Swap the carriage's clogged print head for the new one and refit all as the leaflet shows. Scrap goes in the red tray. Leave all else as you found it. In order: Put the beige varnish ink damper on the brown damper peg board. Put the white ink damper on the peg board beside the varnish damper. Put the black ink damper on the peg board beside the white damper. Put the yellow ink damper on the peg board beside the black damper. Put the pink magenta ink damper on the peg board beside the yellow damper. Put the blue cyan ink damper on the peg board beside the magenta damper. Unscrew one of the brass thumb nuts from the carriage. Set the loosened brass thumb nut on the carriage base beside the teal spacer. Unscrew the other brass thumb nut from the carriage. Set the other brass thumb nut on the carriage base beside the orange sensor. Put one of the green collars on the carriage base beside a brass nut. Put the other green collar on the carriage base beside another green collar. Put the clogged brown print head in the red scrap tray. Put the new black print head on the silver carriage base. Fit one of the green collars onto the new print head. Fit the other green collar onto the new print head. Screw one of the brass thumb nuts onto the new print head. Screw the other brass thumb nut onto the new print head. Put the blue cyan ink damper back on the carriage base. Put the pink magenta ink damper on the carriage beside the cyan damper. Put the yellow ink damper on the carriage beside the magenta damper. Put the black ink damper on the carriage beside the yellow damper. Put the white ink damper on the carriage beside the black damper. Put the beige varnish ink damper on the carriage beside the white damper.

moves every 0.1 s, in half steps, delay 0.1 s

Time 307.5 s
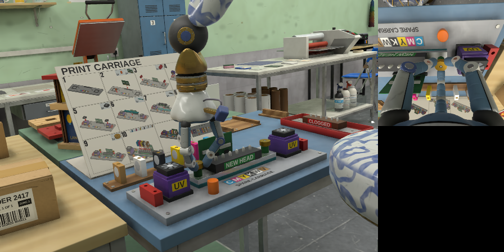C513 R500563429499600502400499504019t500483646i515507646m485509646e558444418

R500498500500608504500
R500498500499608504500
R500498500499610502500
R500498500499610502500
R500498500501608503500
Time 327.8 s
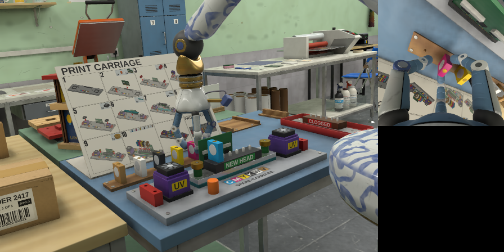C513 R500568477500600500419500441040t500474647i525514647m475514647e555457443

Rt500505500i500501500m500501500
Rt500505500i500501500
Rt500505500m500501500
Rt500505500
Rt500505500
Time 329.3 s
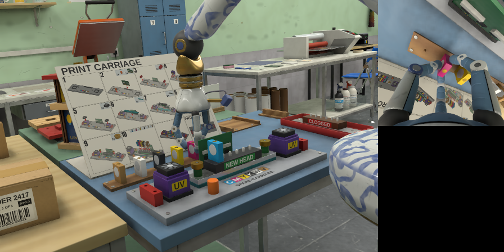C513 R500568477500600500419500441025t500494645i524513646m476513646e555457443

Ri476487487m524487487
hold
Rm524488488
Ri476488488
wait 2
R500490500
R500476500
R501456498
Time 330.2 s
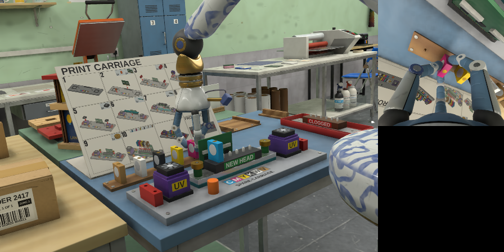C513 R500566477500600500419500441022t500496644i523512646m477512646e556456442

R501438496
R506416489
R511404476500502500500
R520412452
R529432430
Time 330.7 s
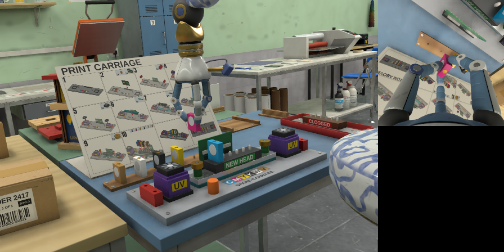C513 R502547473499600501419500442022t500496644i523512646m477512646e562448437

R539460414i476489488m524489488
R542486405
R544502401
R542514405
R532538427498502499500
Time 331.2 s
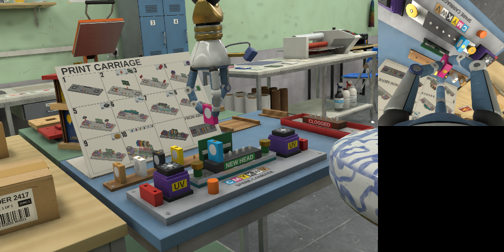C513 R513541447499600501419500442022t500496644i523512646m477512646e576434421

R520558452e485502488
R508554478
R503538493
R502522501
R501510503
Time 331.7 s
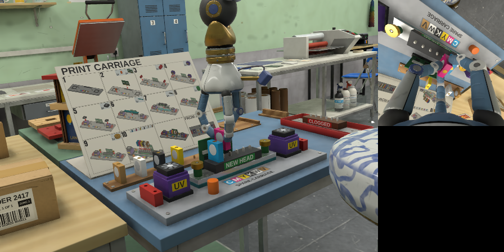C513 R516553440500600500418500443022t500496644i523512646m477512646e572435420

R500502500t500513492i475489487m525490487
R500500500
hold
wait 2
R500502500499500502500
R498504499496498505500
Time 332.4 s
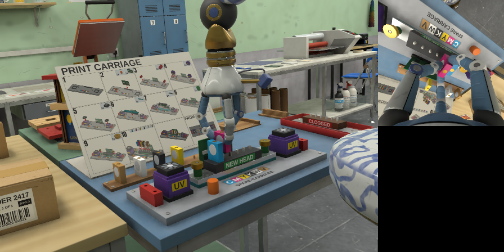C513 R516553441500600500418500443022t500496644i523512646m477513646e572435420

R498508499
R500510500
R501512498499500502500
R501512498
R500510500
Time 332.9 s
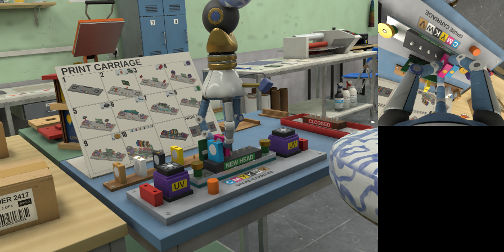C513 R516556440497600498419497442022t500496644i523512646m477513646e571436422

R500510500
R500508500
Rt500512493i474490487
R500500500
hold
hold
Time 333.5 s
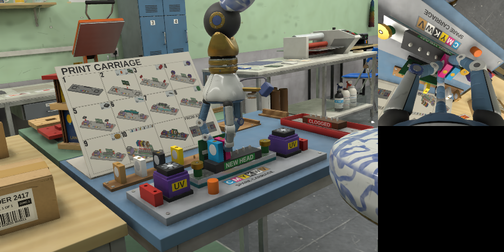C513 R516557440497600498419496442022t500496644i523513646m477512646e571436422

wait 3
R500502500
R500508500
R500512500
R500516500
R500520500
R500524500t500513492i477487488m523487488
R497500501500500500500
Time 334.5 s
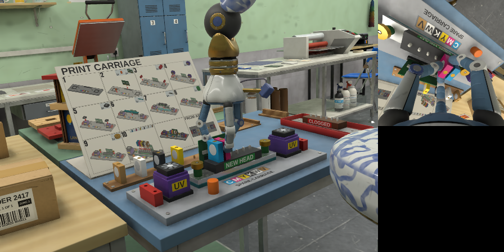C513 R516558440496600498419496442021t500497644i523513645m477513645e570437423

R500500500501500498500
hold
R500502500
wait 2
R500500500
R500498500
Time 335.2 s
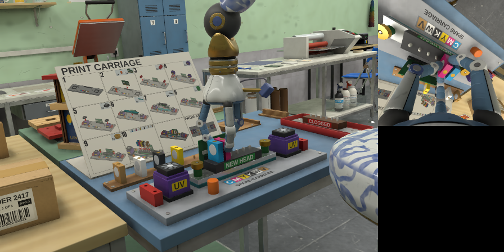C513 R516557440497600498419496442022t500496644i523512645m477512645e571436422

R500496500
hold
hold
R500500500
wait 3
R500498500t500509495i485493494m514493494
R500498500500502500500t500502499i497499499m503499499
Rt500499500i501500500m499500500
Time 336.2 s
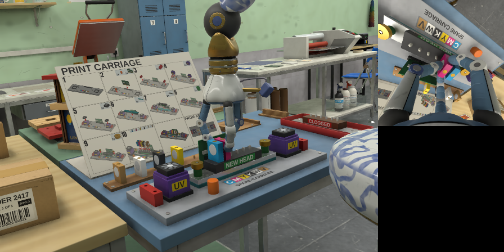C513 R516557440497600498419496442022t500496644i523512646m477512646e571436422

R500498500500500500500t500499500i501500500m499500500
Rt500498500i501501500m499501500
R500496500t500498500i501501500m499501500
R500484500t500488500i506505500m494504500
R500468500t500476501i511507500m489507500
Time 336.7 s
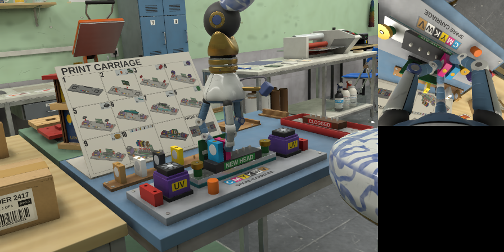C513 R516556440497600498418496442029t500492645i526514646m474514646e571436422

R496450505t500477501
R486440514i505503500m495504500
R464452540501500498500t500494501i500501501m500501501
R441474565i498499501m503499501
R426492581501500496500i496498500m504498500
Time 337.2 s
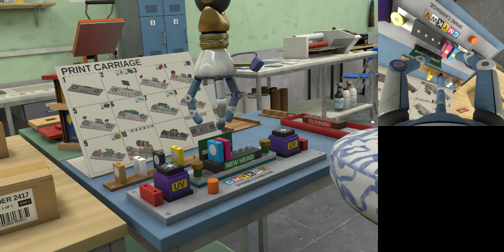C513 R508544448497600499418497442060t500466647i535520647m465520647e572436423

R426502581i496498500m504498500
R430518578503498499500i496498500m504498500
R436538572503500499500
R452562553503500499500i498499500
R471576532
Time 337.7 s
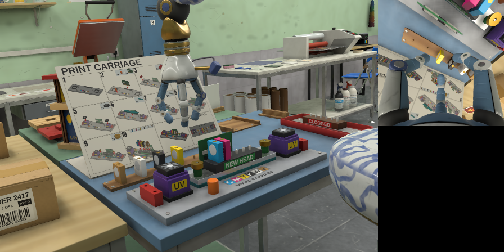C513 R491551467501600499419500442053t500466647i530517647m470517647e555452436

R488564515
R496542505
R500522500
R500510500
R500504500
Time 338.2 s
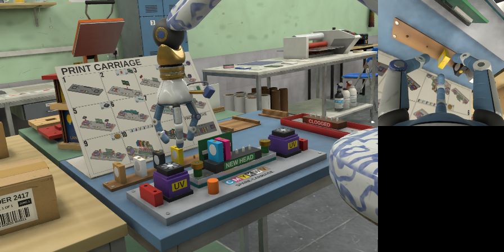C513 R490561469500600500419500442053t500466647i530517647m471517647e551457438

hold
hold
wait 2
R500514500
R500526500
R500530500
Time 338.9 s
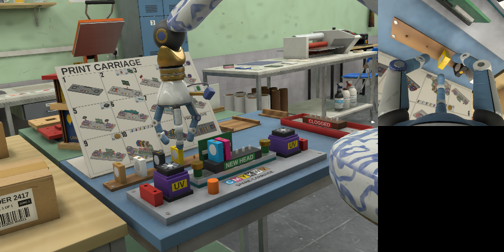C513 R489563469500600500419500442053t500466647i530517647m471517647e551458438

R502524501
R502514501
R501508498
R501504498
hold
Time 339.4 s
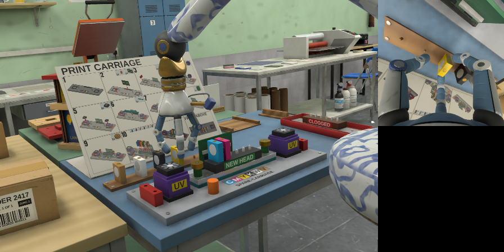C513 R490568469500600500419500442053t500466647i530517647m471517647e550460439

hold
Rt500503500i497499500m503499500
Rt500506500i495497500m505497500
hold
Rt500506500i495497500m504497500
